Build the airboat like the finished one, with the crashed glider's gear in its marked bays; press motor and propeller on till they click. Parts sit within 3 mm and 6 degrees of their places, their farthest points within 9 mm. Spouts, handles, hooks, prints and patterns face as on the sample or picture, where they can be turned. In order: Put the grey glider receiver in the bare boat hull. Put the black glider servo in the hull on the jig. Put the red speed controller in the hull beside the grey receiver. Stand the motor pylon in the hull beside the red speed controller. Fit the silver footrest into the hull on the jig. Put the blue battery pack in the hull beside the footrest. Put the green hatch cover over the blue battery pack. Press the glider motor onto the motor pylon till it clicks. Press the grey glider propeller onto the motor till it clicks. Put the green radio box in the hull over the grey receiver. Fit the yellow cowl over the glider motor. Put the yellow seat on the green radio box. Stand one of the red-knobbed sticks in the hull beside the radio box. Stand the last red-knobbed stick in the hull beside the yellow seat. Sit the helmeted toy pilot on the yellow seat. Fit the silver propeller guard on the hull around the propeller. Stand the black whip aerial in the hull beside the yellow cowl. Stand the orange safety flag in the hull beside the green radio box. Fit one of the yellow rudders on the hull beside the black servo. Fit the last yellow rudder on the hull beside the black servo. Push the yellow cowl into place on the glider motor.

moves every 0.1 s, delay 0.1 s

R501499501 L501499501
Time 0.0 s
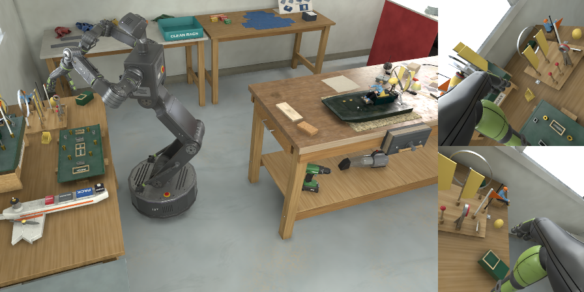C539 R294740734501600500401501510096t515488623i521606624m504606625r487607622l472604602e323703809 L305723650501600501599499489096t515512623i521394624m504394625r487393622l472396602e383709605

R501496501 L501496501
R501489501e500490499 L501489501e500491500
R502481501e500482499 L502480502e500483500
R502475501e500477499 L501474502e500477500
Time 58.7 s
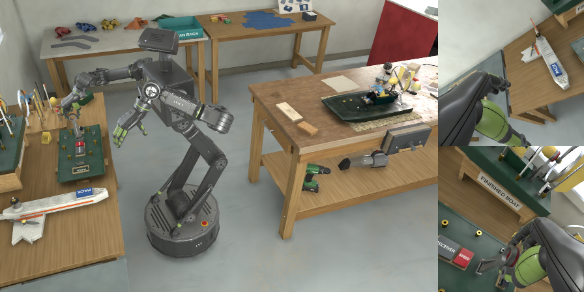C539 R315757631500600499405500469019t515523624i516570625m506545562r490543556l478541551e333740710 L418710528500600501586499550096t515512623i521394624m504394625r487393622l472396602e507696538

R502502501499499502500
R502503501
R501504501500500501500
R500504501
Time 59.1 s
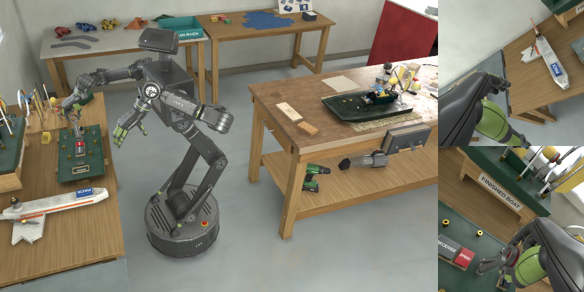C539 R316758631498600498405498468019t515523624i516570625m506545562r490543556l478541551e333741710 L418710528500600501586499550096t515512623i521394624m504394625r487393622l472396602e507696538

R501504501
R501504501
R501504501
hold
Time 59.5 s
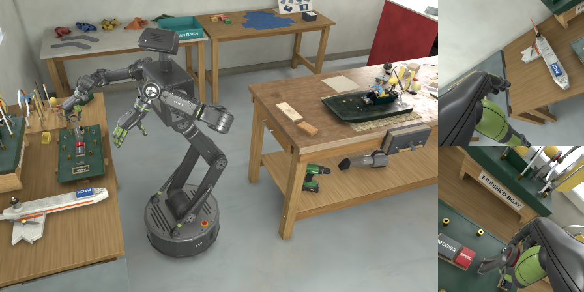C539 R316761630498600499405498469017t515524624i516569625m506545562r490543556l478541551e334742711 L418710528500600501586499550096t515512623i521394624m504394625r487393622l472396602e507696538

hold
R500499502
hold
R500498501
R500496501
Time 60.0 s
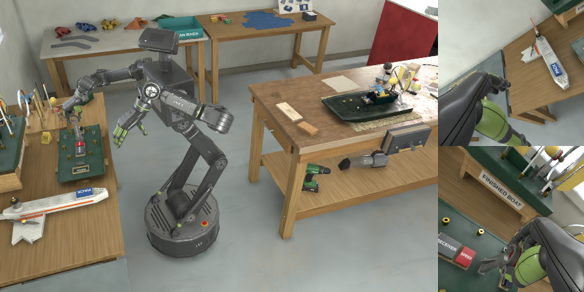C539 R316761631498600499405498469016t515525624i516568625m506545562r490543556l478541551e334742711 L418710528500600501586499550096t515512623i521394624m504394625r487393622l472396602e507696538

R500495501
hold
hold
R501499502
hold
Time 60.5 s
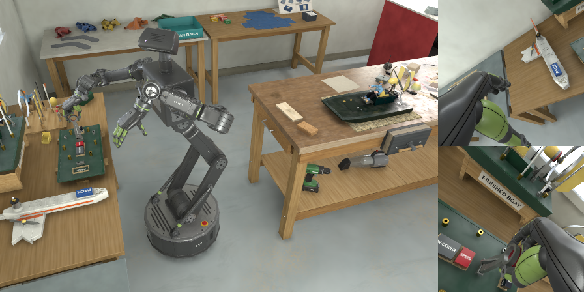C539 R315760630498600499405498469016t515525624i516568625m506545562r490543556l478541551e334741710 L418710528500600501586499550096t515512623i521394624m504394625r487393622l472396602e507696538

hold
hold
hold
R501500501
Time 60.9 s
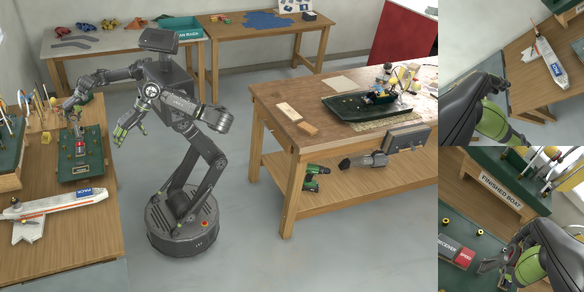C539 R316760631498600499405498469016t515525624i516568625m506545562r490543556l478541551e334741711 L418710528500600501586499550096t515512623i521394624m504394625r487393622l472396602e507696538

R501502501500500501500
R500504501
R500505501
R500505501
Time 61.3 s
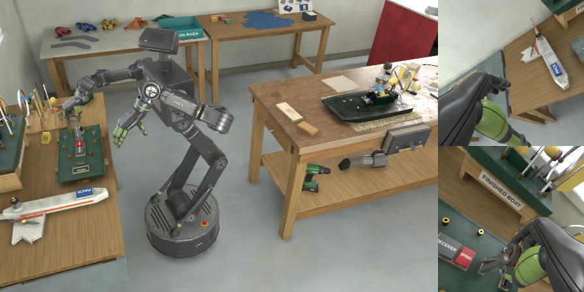C539 R315762630497600499405497469016t515525624i516568625m506545562r490543556l478541551e334742711 L418710528500600501586499550096t515512623i521394624m504394625r487393622l472396602e507696538

R501504501
Rt502521494i503479493l500501500
Rt502523493i503477492
Rt502525492i503476491
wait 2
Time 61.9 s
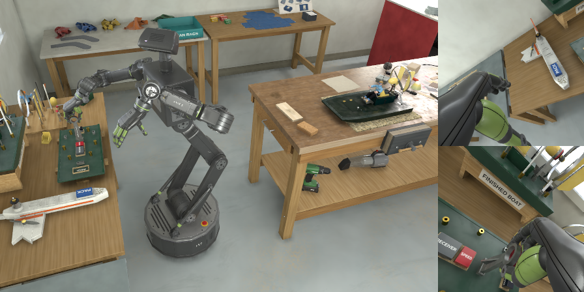C539 R315763630497600499405497469015t516526624i515566625m506545561r490543556l478542551e334743711 L418710528500600501586499550096t515512623i521394624m504394625r487393622l472396602e507696538

R500500502500500499500
R500502502
R500504502
R501506502
R501508502
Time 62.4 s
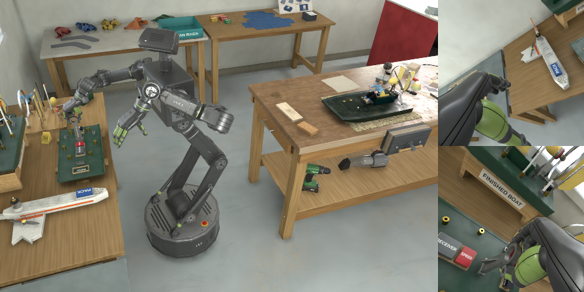C539 R315763630497600499405497469015t516526624i515566625m506545561r490543556l478542551e334743711 L418710528500600501586499550096t515512623i521394624m504394625r487393622l472396602e507696538

R501509501
R501510501
R501511501
R501511502
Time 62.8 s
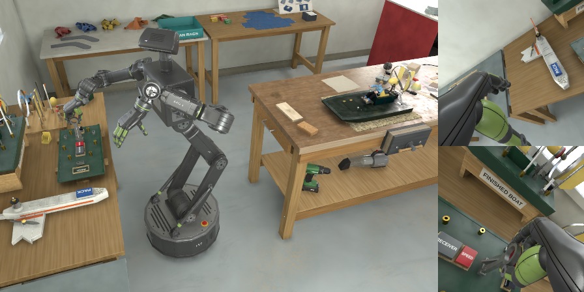C539 R315765630497600499405497469015t516525624i515566625m506545561r490543556l478542551e335744712 L418710528500600501586499550096t515512623i521394624m504394625r487393622l472396602e507696538

R500511502
R501511502
R501510502
R501509501
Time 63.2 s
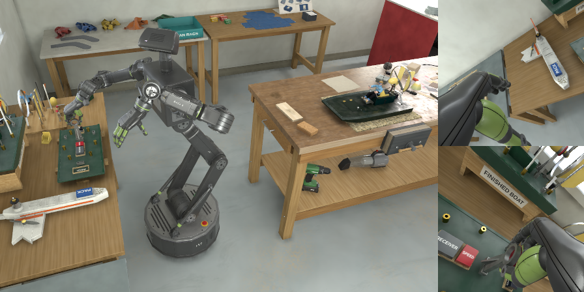C539 R315767630497600499405497469015t516525624i515565624m506545560r490543556l478542551e335745712 L418710528500600501586499550096t515512623i521394624m504394625r487393622l472396602e507696538

hold
hold
hold
R501505502t500516496i502486496m500500502
R501502502t500503500i500498500m500500501
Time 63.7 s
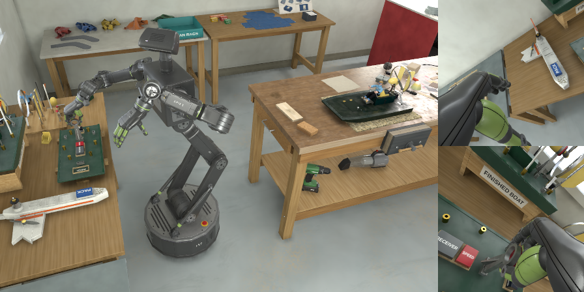C539 R315767630497600498405496469015t516525624i515565624m506546560r490543556l478542551e335745712 L418710528500600501586499550096t515512623i521394624m504394625r487393622l472396602e507696538

R501501501t500498500i500502500
Rt500497500i500503500
Rt500493500i500508500m500500502r500499501l500499501
R501499502t500490500i500512500m500497505r500499502l500500503
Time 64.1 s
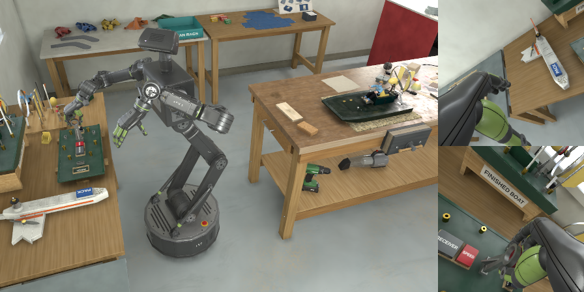C539 R315767630497600499405497469020t516522624i515568625m506546560r490543556l478542551e335745712 L418710528500600501586499550096t515512623i521394624m504394625r487393622l472396602e507696538

R501495502t500492500m500498508r500498506l500499504
R501488502t500497500i500505500m500499513r500499504l501498506
R502477501r500499506l501498503
R500471503500498500500m500500505r500499505l500500502
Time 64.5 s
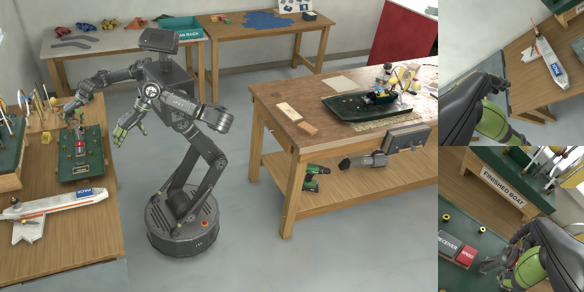C539 R315764631498600499405498469032t516514624i515579625m506543572r490541561l478540556e335744711 L418710528500600501586499550096t515512623i521394624m504394625r487393622l472396602e507696538

R492476515503491498500r500499503l500500502
R483487530506484497500t499500500r500500502e504484533
R476504541509478496500e510486545
R473518545511474497500
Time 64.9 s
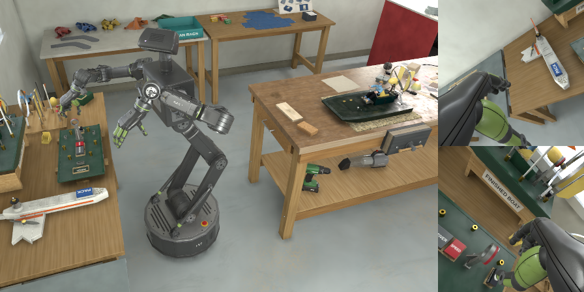C539 R311756638500600505411502454032t515514624i515579625m506543574r490540565l478540559e334738717 L418710528500600501586499550096t515512623i521394624m504394625r487393622l472396602e507696538

R474524543511474498500l501499501
R476523539510477499500
R481518531507482500500
R487511523505488500500
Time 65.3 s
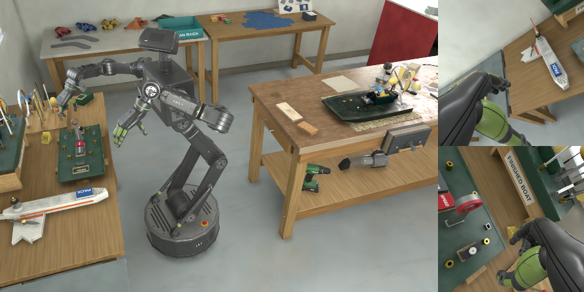C539 R300766656499598520433514427032t515514624i515579625m506543574r490540566l479539560e340735733 L418710528500600501586499550096t515512623i521394624m504394625r487393622l472396602e507696538

R494504513503494500500
hold
R501499501
hold
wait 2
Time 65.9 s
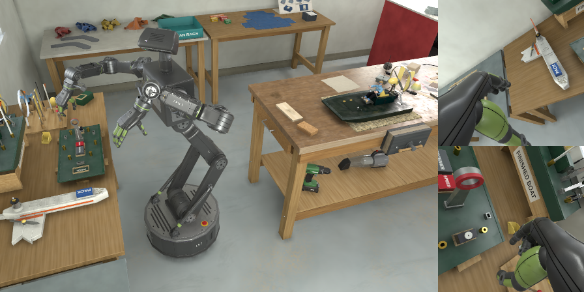C539 R297768661497597523439516423032t515514624i515579625m506543574r490540566l479539560e342734737 L418710528500600501586499550096t515512623i521394624m504394625r487393622l472396602e507696538

hold
R501499500
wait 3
Rt500499501i500501501m500500501
Rt500494501i502508501m499501511
Rt500485501i505517501m498511532
Rt500478499i506522499m499540546
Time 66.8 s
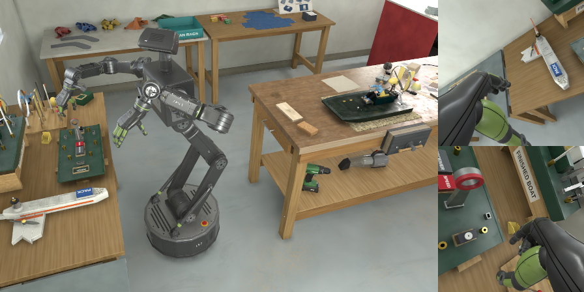C539 R297768661497597523439516423035t515512625i515582626m506543577r490540566l479539560e342734737 L418710528500600501586499550096t515512623i521394624m504394625r487393622l472396602e507696538

Rt500480498i506516499m501559537
Ri504509498m502547518
Rm502527502
hold
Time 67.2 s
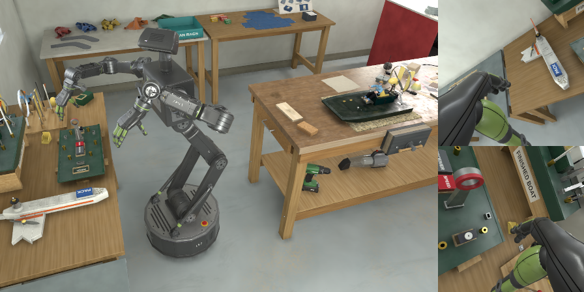C539 R297768661497597523439516423096t515489623i523604625m506597626r490540566l479539560e342734737 L418710528500600501586499550096t515512623i521394624m504394625r487393622l472396602e507696538

Rm500504499
R500500503500499500500t500516501i500488501m500489499
R498502507501498501500m500488500
R495504512502496501500t500514501i500488500m500488500
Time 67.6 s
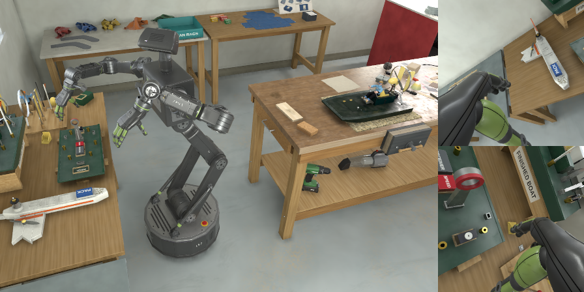C539 R297768661497597523439516422096t515492624i523602625m506603625r490540566l479539560e342734737 L418710528500600501586499550096t515512623i521394624m504394625r487393622l472396602e507696538

R493505517503494500500t500512500i500490500m500488500
R490503522504491500500t500514500i500488500m500488500
R488501526505488501500t500513500i500488500m500488500
R486498530505486502500t500511500i500489500m500488500
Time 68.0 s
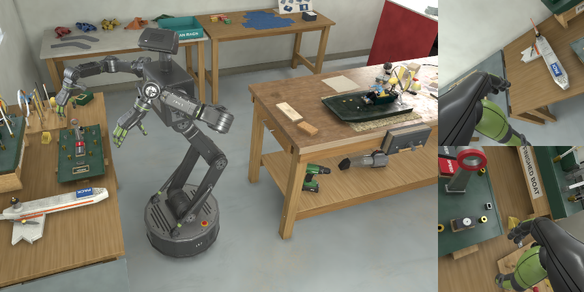C539 R293770667494596527446519418059t515511625i523585626m506586625r490540566l479539560e344733740 L418710528500600501586499550096t515512623i521394624m504394625r487393622l472396602e507696538

R485496531506485502500t500509500i500488500m500488500
R485493533507484502500t500509500i500488500m500488500
R485492533507483503500t500503500i501495500m500495500
R485493533507482504500t501507498i500496499m500496499r500500499l500500499
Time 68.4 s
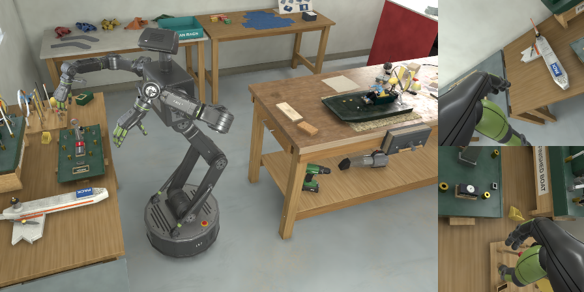C539 R286769681484593533465526410031t515524625i523570626m506571625r490540566l479539560e347730744 L418710528500600501586499550096t515512623i521394624m504394625r487393622l472396602e507696538

R485496534507482504500t500504500i500496500m500495500r500500501l500501500
R486499534507482504500r500500501l500500501
R486503534506482505500t500501500i500499500m500499500r500500501l500500501
R486508532506482506500t501514496i499492498m500493498r500500497l500500498
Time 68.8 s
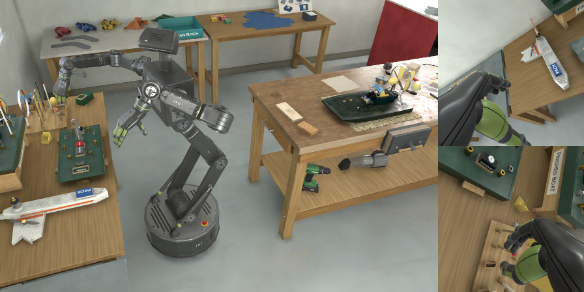C539 R279768695470588536487533407021t515529624i523565626m506565625r490540566l479539560e350727748 L418710528500600501586499550096t515512623i521394624m504394625r487393622l472396602e507696538

R487513531506483506500t500501500i500499500m500499500r500500499l500500499
R487518529505483506500t500497501m500501501
R487522526504483506500m500503501r500500501
R487524522504485506500
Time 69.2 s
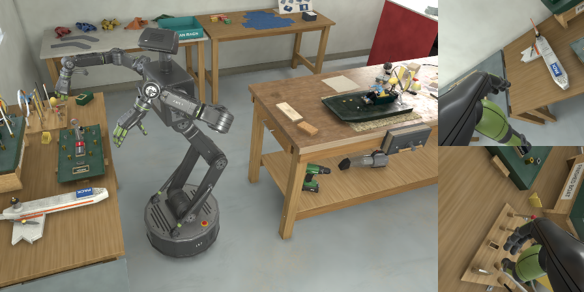C539 R272773708454582533508540409014t515533624i523562625m506562625r490540565l478539559e353726752 L418710528500600501586499550096t515512623i521394624m504394625r487393622l472396602e507696538

R488524518503487505500
R489522513503489504500
R491518509502491504500
R492514507501493503500
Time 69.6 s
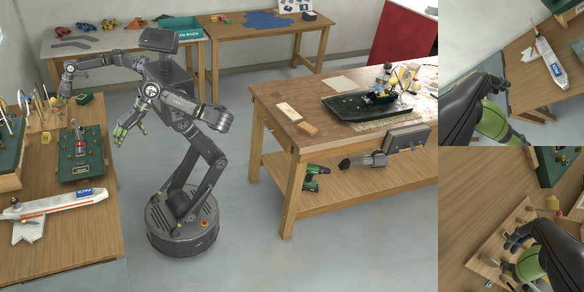C539 R266783716442577526522546414019t515530624i523563625m506564625r490540566l478539559e354728752 L418709528500600501586499550096t515512623i521394624m504394625r487393622l472396602e507696538

R493511505501495502500
R496508503501497502500
R499503501
hold
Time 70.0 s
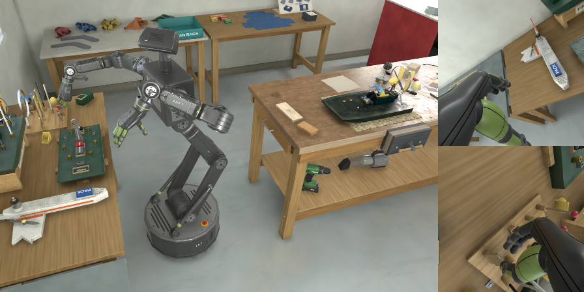C539 R262789718437574522527548416019t515530624i523563625m506564625r490540566l478539559e353731751 L418709528500600501586499550096t515512623i521394624m504394625r487393622l472396602e507696538

hold
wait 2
R500498499
hold
hold
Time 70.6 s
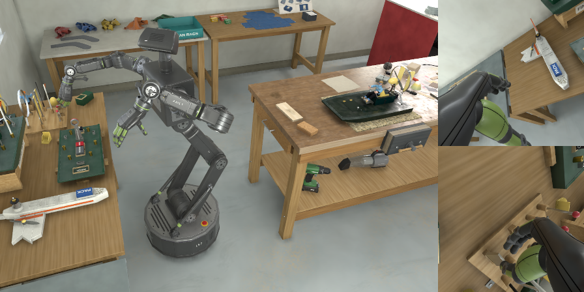C539 R262789718437574522527548416019t515530624i523563625m506564625r490540566l478539559e353731751 L418709528500600501586499550096t515512623i521394624m504394625r487393622l472396602e507696538

hold
R498503500502500500500
R494508501504500501500
R491511502504499501500
R490510502503500501500t500505500i500495500m500495500
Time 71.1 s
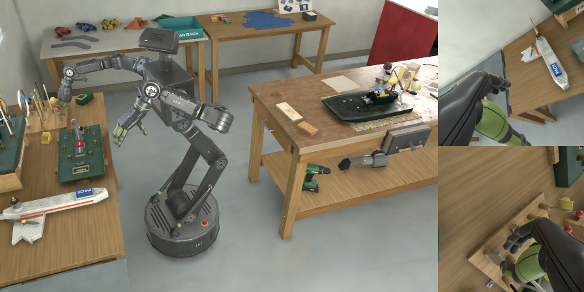C539 R261791718437573524527550418019t515530624i523563625m506564625r490540566l478539559e352732749 L418709528500600501586499550096t515512623i521394624m504394625r487393622l472396602e507696538

R492508502502500500500
R495506502t500505500i500494500m500495500
Rt500505500i500494500m500495500e498498498
Rt500504500i500494500m500495500
